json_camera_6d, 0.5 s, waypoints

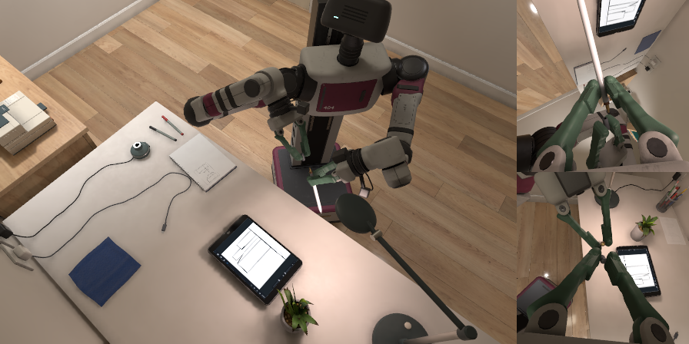R 116 -49 906, 44 88 19, -84 47 -26, 8. L 152 16 922, -73 31 61, -36 58 -73, 7. Camera 1062, -1 -50 -86
{"right": {"position": [0.116, -0.049, 0.906], "rotation": [0.317, 0.042, -0.947, -0.842, 0.472, -0.261], "gripper": 0.008}, "left": {"position": [0.152, 0.016, 0.922], "rotation": [0.579, 0.753, 0.313, -0.360, 0.580, -0.731], "gripper": 0.007}}

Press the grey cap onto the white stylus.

{"right": {"position": [0.128, -0.038, 0.895], "rotation": [0.333, 0.059, -0.941, -0.847, 0.457, -0.271], "gripper": 0.000}, "left": {"position": [0.153, 0.017, 0.922], "rotation": [0.578, 0.753, 0.313, -0.360, 0.580, -0.731], "gripper": 0.000}}
